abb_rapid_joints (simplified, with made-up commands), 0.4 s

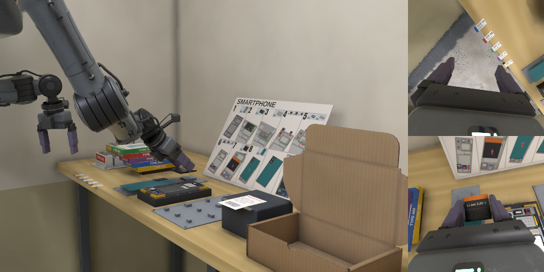R joints 24 11 -65 76 28 -54 -138, 569 -28 887, 73 -1 -68, -2 -100 0, 60. L joints -32 1 1 131 -12 -92 -132, 273 243 928, 12 3 -99, 59 -81 5, 94. Torso joints 572. Base. Camera -178 -1126 1180, 60 79 -15, 80 -60 0
T_ROB_R: MoveAbsJ [24.0,11.5,-65.1,76.5,28.4,-53.5,-137.8], v10, fine, tool0;
T_ROB_R: g_MoveTo 59.6;
T_ROB_L: MoveAbsJ [-31.9,1.1,0.8,130.9,-12.1,-92.0,-131.6], v10, fine, tool0;
T_ROB_L: g_MoveTo 94.0;
Set_torso [571.8];
Set_base [0.0,0.0,0.0];

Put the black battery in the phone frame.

T_ROB_R: MoveAbsJ [17.5,25.1,-70.2,93.7,37.6,-55.7,-139.9], v300, fine, tool0;
T_ROB_R: g_MoveTo 58.4;
T_ROB_L: MoveAbsJ [-31.9,1.4,0.7,131.0,-12.1,-92.1,-131.4], v10, fine, tool0;
Set_base [-0.1,0.1,0.0];
